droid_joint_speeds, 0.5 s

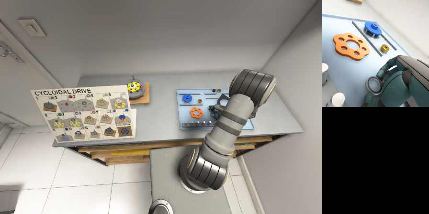R joints 32 40 -22 114 75 56 -122, 367 -206 1, -7 22 -97, 96 29 0, 23, tips 14 14 90, 13 64 91, 5 37 62. Torso joints 531. Base. Head -6 57. Camera 9 151 690, 55 -6 -83, -10 -99 0

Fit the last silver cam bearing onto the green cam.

[0.00, 0.00, 0.00, 0.00, 0.00, 0.00, 0.00, 0.80, 0.001, 0.001, 0.001, 0.003, -0.007, -0.001, 0.000, 0.000, -0.006, 0.000, 0.000, 0.000, 0.000, 0.00, 0.00]
